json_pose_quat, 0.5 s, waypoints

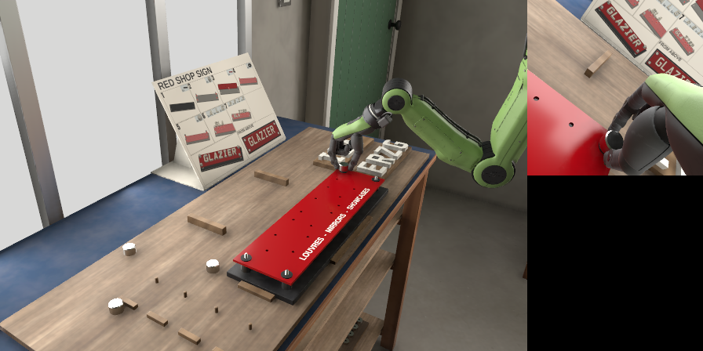R 475 -208 68, 0 0 -100, 98 -22 0, 8, tips 11 32 124, 19 64 125, 7 45 70, -10 41 62. Base. Camera 408 878 579, 22 -86 -45, -97 -25 1
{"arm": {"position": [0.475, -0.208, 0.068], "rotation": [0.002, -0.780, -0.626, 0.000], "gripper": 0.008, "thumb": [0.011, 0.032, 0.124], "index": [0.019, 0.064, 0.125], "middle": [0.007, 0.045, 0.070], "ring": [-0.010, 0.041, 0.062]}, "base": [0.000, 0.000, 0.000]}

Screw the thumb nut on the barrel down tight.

{"arm": {"position": [0.475, -0.208, 0.069], "rotation": [0.001, -0.780, -0.626, 0.001], "gripper": 0.015, "thumb": [0.013, 0.026, 0.124], "index": [0.017, 0.069, 0.125], "middle": [0.007, 0.045, 0.069]}}
